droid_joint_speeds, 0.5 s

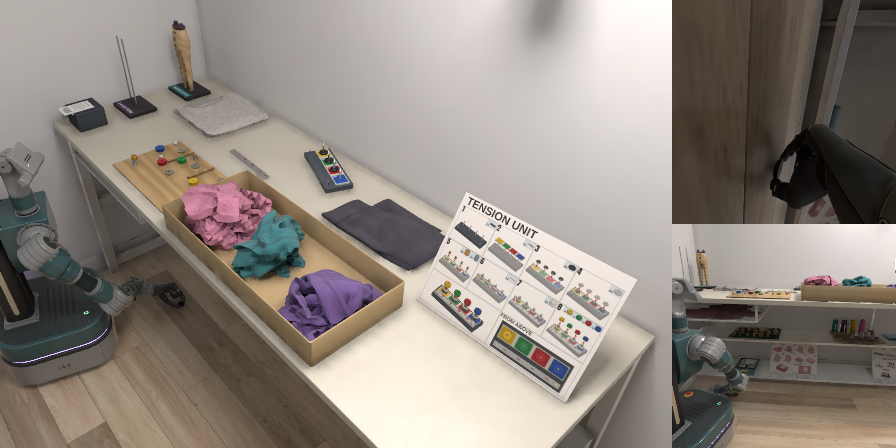R joints 33 4 -99 63 -29 -74 50, 482 35 15, 51 -64 -58, 78 63 -1, 15, tips 15 26 124, 15 69 125, 6 44 67, -10 42 60, -21 40 54. Torso joints 107. Base. Camera 366 -1907 1827, 33 73 -60, 91 -41 0

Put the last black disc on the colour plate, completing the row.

[0.00, 0.01, 0.00, 0.03, 0.00, -0.01, -0.01, 1.00, 0.000, 0.000, 0.000, 0.001, -0.002, 0.002, 0.000, 0.000, 0.000, 0.000, 0.000, 0.002, 0.000, 0.000, 0.000, 0.000, 0.000, 0.000, 0.000]
